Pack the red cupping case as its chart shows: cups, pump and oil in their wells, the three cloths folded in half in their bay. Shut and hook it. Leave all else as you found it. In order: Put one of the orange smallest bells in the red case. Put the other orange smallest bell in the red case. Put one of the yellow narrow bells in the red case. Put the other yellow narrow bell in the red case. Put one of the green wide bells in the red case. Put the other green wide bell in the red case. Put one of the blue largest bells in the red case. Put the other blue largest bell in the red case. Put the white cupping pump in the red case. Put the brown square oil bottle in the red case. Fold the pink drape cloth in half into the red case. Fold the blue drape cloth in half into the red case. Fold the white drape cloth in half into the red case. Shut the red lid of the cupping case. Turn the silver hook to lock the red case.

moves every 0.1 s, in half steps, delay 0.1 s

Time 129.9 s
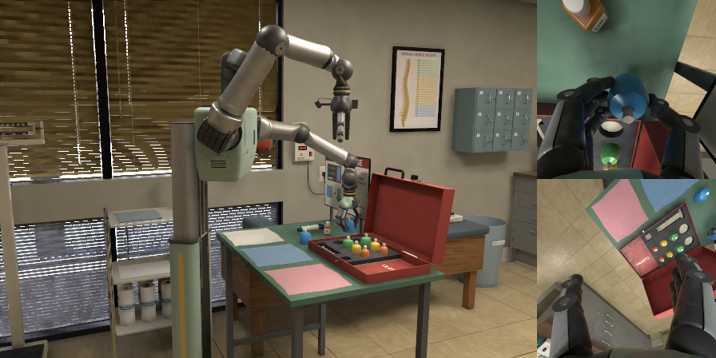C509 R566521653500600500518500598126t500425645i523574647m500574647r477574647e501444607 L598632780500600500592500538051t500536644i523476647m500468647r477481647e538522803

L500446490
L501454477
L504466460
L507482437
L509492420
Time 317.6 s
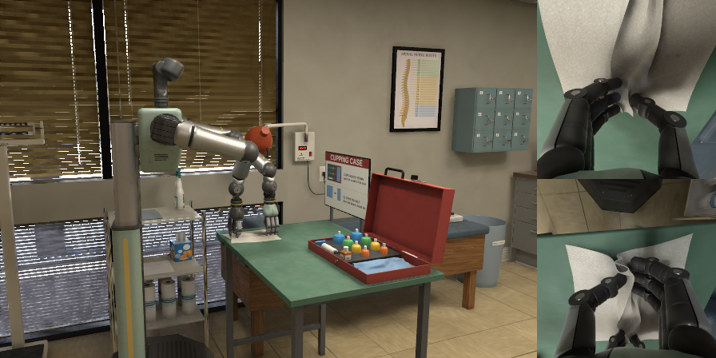C509 R461650785500600501463499593002t500493639i523513644m500513644r477512644e477541722 L502649800500600500462500593005t500510641i523487645m500487645r477487645e454533836

Rt500496503i500500501m500500501r500500501 Lt500501501i500501500m500502500r500502500
Rt500495503i500501501m500501501r500501501 Lt500504503i500500502m500500501r500500501
Rm500501501r500501501 Lt500505503i500498502r500499501
Rt500496502r500501501 Lt500505502m500499501
Ri500502501 Lt500504502
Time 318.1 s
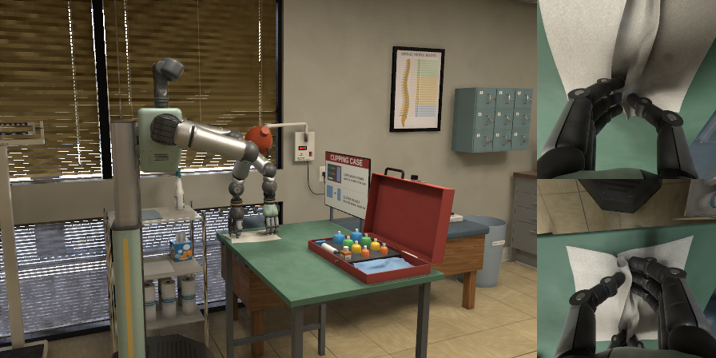C509 R461650785500600501463499593006t500488643i523512645m500512645r477512645e477541722 L502649800500600500462500593005t500511643i523488645m500488645r477489645e454533836

Rt500497501m500502501r500501501 Lr500499501
Rt500497501r500502501 Lt500502501m500499501
Ri500502501 Lt500502501r500499501
hold
Rt500499501i500501501m500501501r500501501 L498500498t500500501
R498498498t500503499i500499500m500499500r500499500 L498498498t500496499i500501500m500501500r500501500
R498496498t500506498i500498500m500497500r500498500 L498494498t500493497i500503499m500503499r500503499
R498496500t500508497i500496499m500496499r500496499 Lt500491497i500504499m500505499r500504499
Lt500493497i500504499r500504499
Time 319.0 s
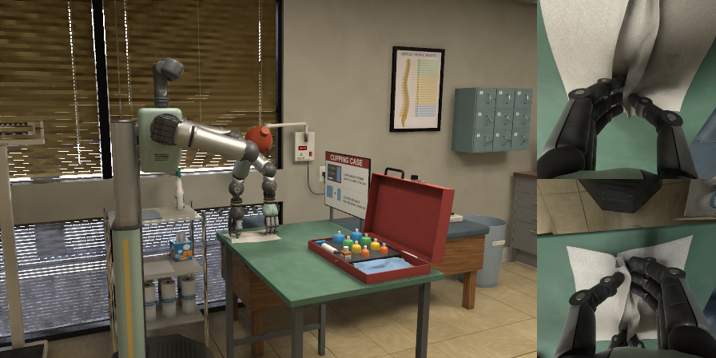C509 R461649785500600501463499593003t500490642i523511645m500510646r477511645e477540722 L502648800500600500462500593001t500509642i523490645m500490645r477490645e454533836

Rt500505498i500497499m500497499r500497499 Lr500503499
R498498498t500504499m500497499 Lt500496498i500503499m500504499r500503499
Ri500498500r500498500 Li500502500
Rt500504499m500496499
Lr500501500
Ri500499500m500495499r500498500
Rt500505499i500499500 Lt500495499
Rt500505498
Ri500498500m500494498r500498499 Li500501500m500505499r500501500
Rt500505498 Lt500495498r500502500
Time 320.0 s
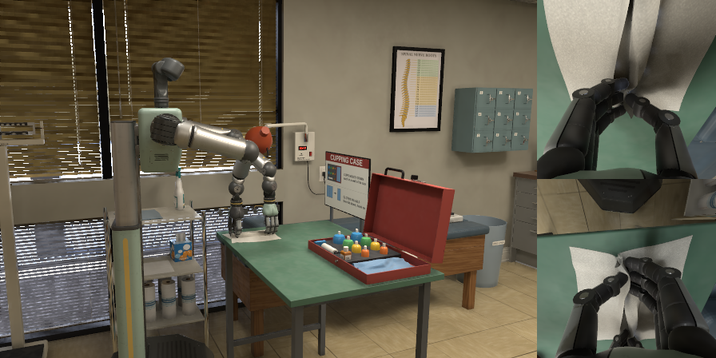C509 R461649785500600501463499593000t500493643i523506645m500511646r477506645e477540722 L502648800500600500462500593000t500507643i523494645m500490646r477494645e454533836

R498494498 L498494498i500502500
R498486498 L498486498m500507498
R500480498t500506498 L498480498t500494498
R500478498m500493498r500498500 L498476500r500501500
R500476498i500499500 L498476500t500494497i500502499
R498476498e505478503 L498476500r500501500
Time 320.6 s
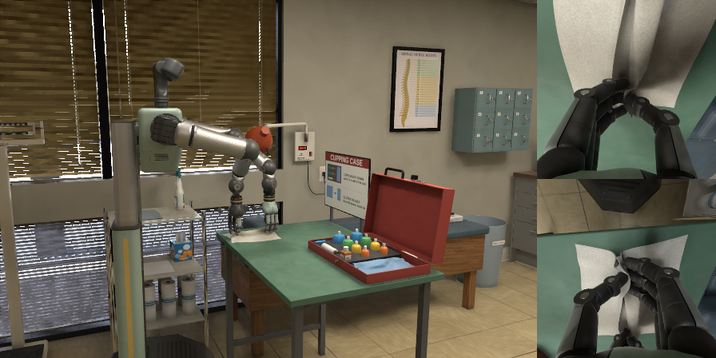C509 R461645785500600501463499593000t500494643i523505645m500511647r477506645e478538721 L502644800500600500462500593000t500507643i523495645m500490647r477496645e454530838

R498478498t500506497m500492497r500498499e503482505 L498478498t500493497m500508498r500501500
R498478498 L500478498
R498484498 L500482498
Lr500501500
Li500502500
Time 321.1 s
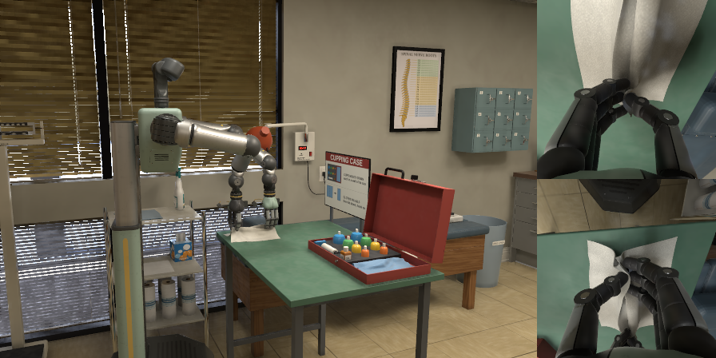C509 R461640785500600501463499593000t500494643i523505645m500511647r477505645e479534721 L502639800500600500462500592000t500507643i523496645m500490647r477497645e454527839

hold
hold
R498494498 L498494498m500509497
R498488498 L498488498r500501500
R500478498 L498480498
R500470498 L498472500t500492497e504480499
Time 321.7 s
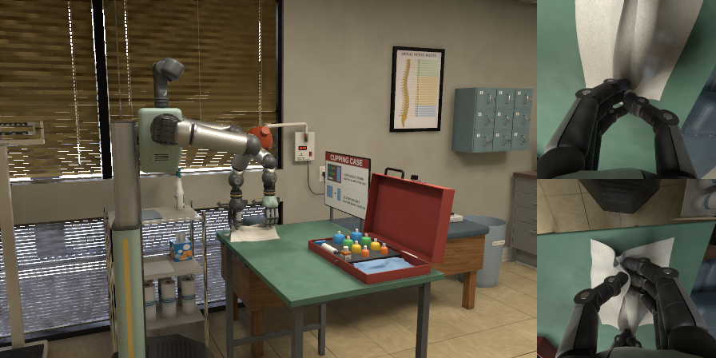C509 R461639785499600501463499593000t500494643i523505645m500511647r477505645e479534721 L502638800500600500462500593000t500507644i523497645m500490647r477498645e454527840

R498464498 L498464500
R498458498 L498458498
R498456498 L498456498i500502499
R498456498e504462501 L498458498t500492496
R501454496e504448507 L500456500
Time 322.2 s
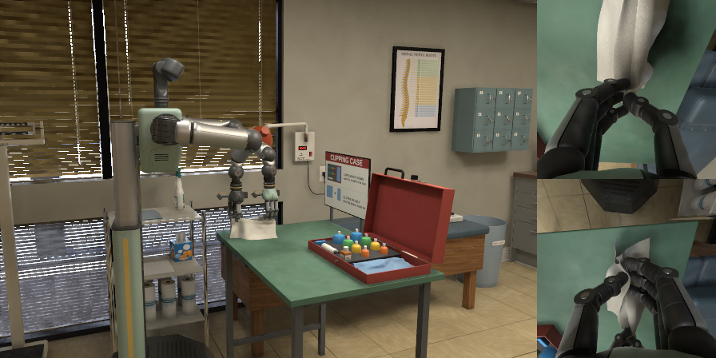C509 R461627785500600501463499593000t500494643i523505645m500511647r477505645e481525720 L502626800500600500462500593000t500506644i523497645m500490648r477498645e453519843

R503454495498498500500e503450503 L504454499
R507452494498496500500e503460497 L508450498500496500500
R510448492498494498500e503448495 L508448500500494500500
R518446488498494498500e501438494 L515448501500494498500
R524448489498494498500e501448487 L518448500500494498500
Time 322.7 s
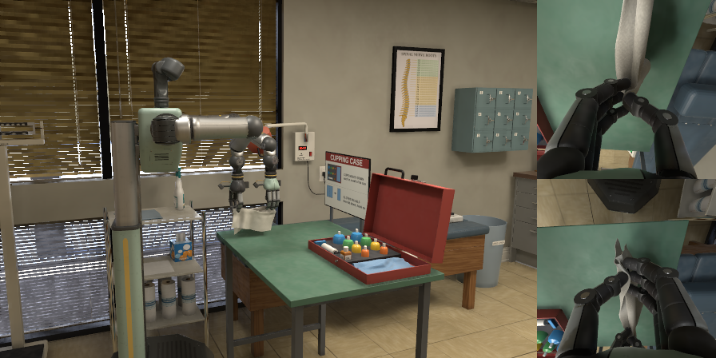C509 R464615784500600500460500592000t500494643i523505645m500511647r477505645e481514720 L504615800500600499459501591000t500506644i523497645m500490648r477498645e453513844

R530454485498490498500e502460481 L523454501498490498500
R533460483498486498500e497452486 L525462501498486498500
R539464481498484498500e494444489 L529464502498486498500
R543468481498484498500e495456487 L531466501498486498500
R541472481498486498500 L529472502498486498500
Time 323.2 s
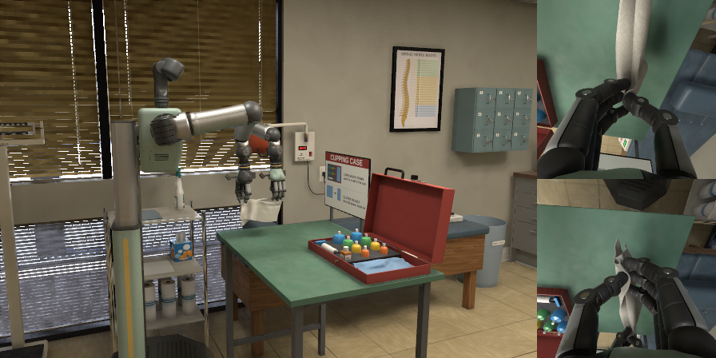C509 R475603779502600498448503585000t500494643i523505645m500511647r477505645e480497715 L513603801502600497448504586000t500506644i523497645m500490648r477498645e453507842

R543474481496486499500 L531476501498486498500
R545480482495486497500 L531480501497484497500
R543486482497486497500 L529486502497484497500
R541492483497484497500 L527490502497486497500
R543492482497484497500 L527494500498486498500
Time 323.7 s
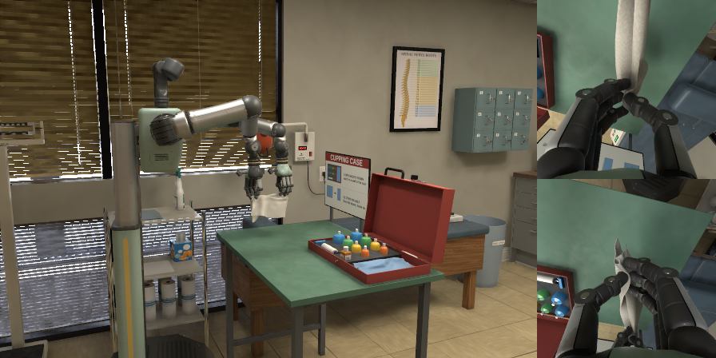C509 R487599774505600495437507577000t500494643i523505645m500511647r477505645e480493712 L521598802505600495437507577000t500506644i523497645m500490648r477498645e455507838

R543494482498486498500 L529494500498486498500
R543494481498486498500 L529496500499486496500
R539494483497488497500 L525496501499488496500
R532496487497490497500 L519494502498488498500
R521496491498492498500 L513496501498492498500
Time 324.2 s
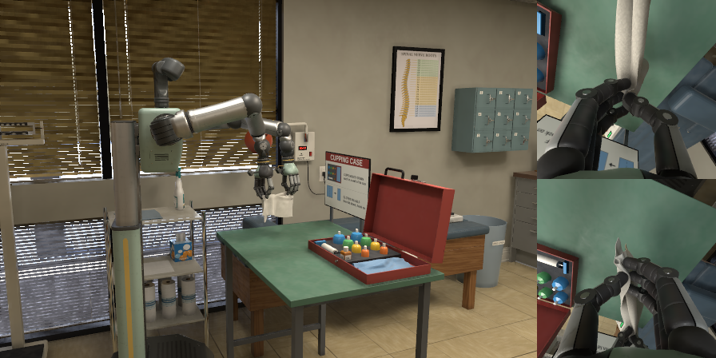C509 R498597770507600493429510569000t500494643i523505645m500511647r477505645e480492710 L529597802507600494429510569000t500506644i523497645m500490648r477498645e456508833

R511496494 L506498499500496498500
R503498495500498498500 L500498500
hold
R498498498
hold
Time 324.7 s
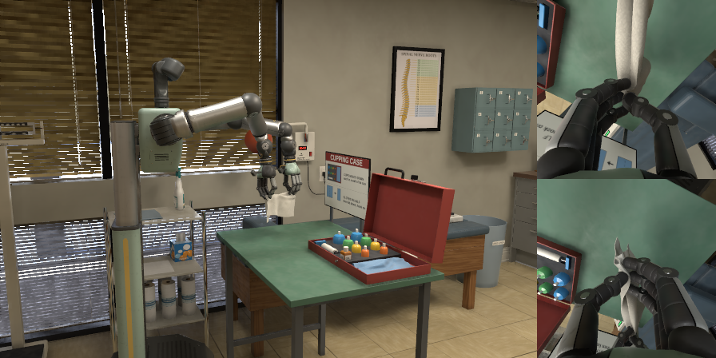C509 R501597769508599493426511567000t500494643i523505645m500511647r477505645e480491710 L531597802508599493427510567000t500506644i523497645m500490648r477498645e457509832

hold
hold
hold
hold
hold
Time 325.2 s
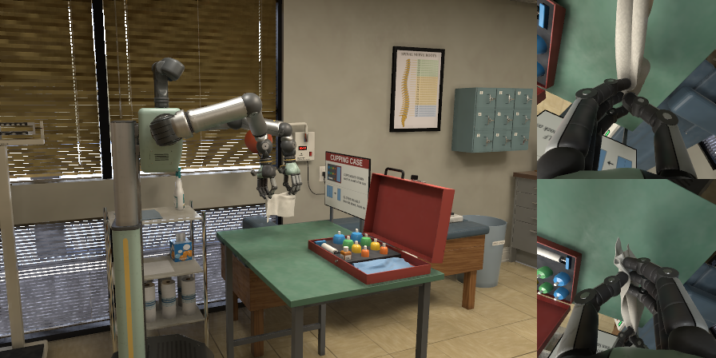C509 R501597769508599493426511567000t500494643i523505645m500511647r477505645e480491710 L531597802508599493427510567000t500506644i523497645m500490648r477498645e457509832

B501499499
B506492492
L498498498 B514481481
B522469471
B528461462
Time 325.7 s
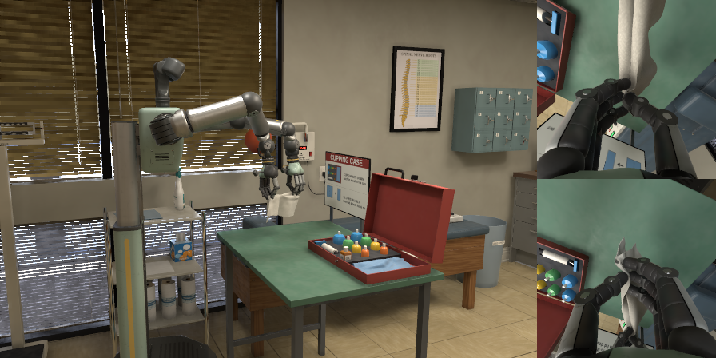C509 R508597758509599492430512570000t500494643i523505645m500511647r477505645e485491698 L539597789508599492430511571000t500506644i523497645m500490648r477498645e468509820

B532454455
B534451453
B534451453
B532454454
B528459459
